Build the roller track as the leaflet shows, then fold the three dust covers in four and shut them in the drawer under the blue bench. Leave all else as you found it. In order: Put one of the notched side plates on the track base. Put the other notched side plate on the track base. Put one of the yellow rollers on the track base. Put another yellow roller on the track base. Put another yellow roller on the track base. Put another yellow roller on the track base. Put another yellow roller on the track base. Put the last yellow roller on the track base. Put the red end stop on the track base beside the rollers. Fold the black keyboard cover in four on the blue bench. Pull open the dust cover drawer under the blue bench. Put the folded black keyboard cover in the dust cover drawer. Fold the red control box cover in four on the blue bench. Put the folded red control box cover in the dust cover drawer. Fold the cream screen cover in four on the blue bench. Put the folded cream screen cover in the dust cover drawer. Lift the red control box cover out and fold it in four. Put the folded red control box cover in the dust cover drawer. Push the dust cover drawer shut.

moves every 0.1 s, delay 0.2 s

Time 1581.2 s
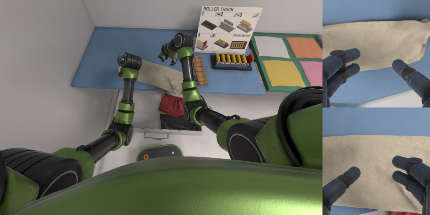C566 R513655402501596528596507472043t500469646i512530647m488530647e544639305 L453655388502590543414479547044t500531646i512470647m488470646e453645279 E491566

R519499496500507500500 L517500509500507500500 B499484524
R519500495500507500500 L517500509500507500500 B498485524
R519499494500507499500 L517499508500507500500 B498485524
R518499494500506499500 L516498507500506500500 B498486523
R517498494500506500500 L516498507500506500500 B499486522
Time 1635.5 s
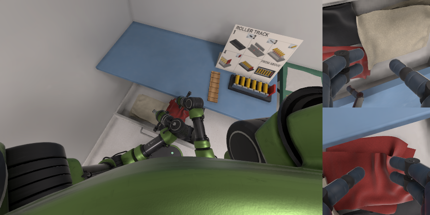C566 R540702340517596521583498445034t500475645i512526646m488526646e555652233 L499678311487592537423467554035t500527645i512475647m488474647e448654238 E491566

R500512499t500500501i500498501
R500511499t500504499i500496499m500496499
R500511499t500512496i500490498m500490498
R499511499t500501500i500499500m500500501
R499511500t500504499i500496499m500497499
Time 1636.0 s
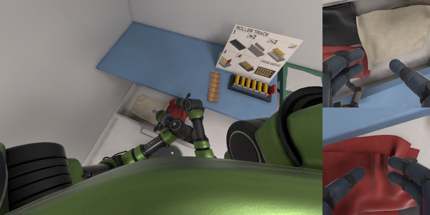C566 R541707340517596521583497445028t500478645i512523646m488522646e555652233 L499678311487592537423467554035t500527645i512475647m488474647e448654238 E491566

R499511499t500496502i500501501m500501501
R500508499t500503500i500497500m500496500
Rt500509497i500493498m500493498
Rt500497501i500501501m500501501
Rt500494502
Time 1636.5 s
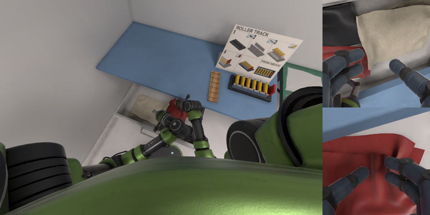C566 R541711340517596522583498445019t500483644i512518646m488518646e555652233 L499678311487592537423467554035t500527645i512475647m488474647e448654238 E491566

hold
hold
R498502501i500501500m500502500
R496505502t500498500i500502500m500502500
R494508502
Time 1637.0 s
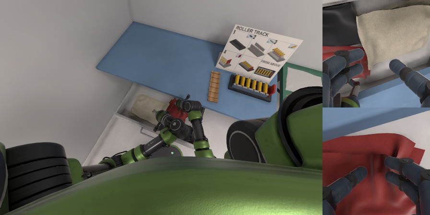C566 R541711340517596522583498445024t500479645i512520647m488519647e555652233 L499678311487592537423467554035t500527645i512475647m488474647e448654238 E491566

R494509502
R494508502i500501500m500501500
R495508502
R497507501
R498506500
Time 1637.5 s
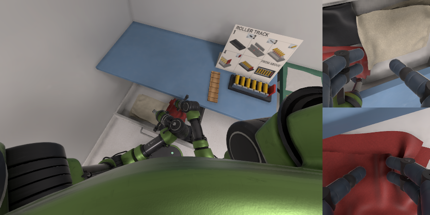C566 R539715341517596521583497445027t500477645i512522647m488521647e555653234 L499678311487592537423467554035t500527645i512475647m488474647e448654238 E491566

R499506499
R499505499
R500505499
R500505500
hold
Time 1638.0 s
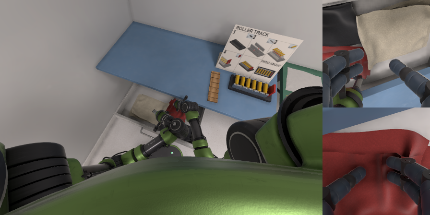C566 R538717341517596522583498445028t500477645i512522647m488522647e556653235 L499678311487592537423467554035t500527645i512475647m488474647e448654238 E491566

hold
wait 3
Rt500505499i500495499m500496499
Rt500511497i500491498m500492498
Rt500514495i500489497m500489497
Rt500513495i500489497m500489497
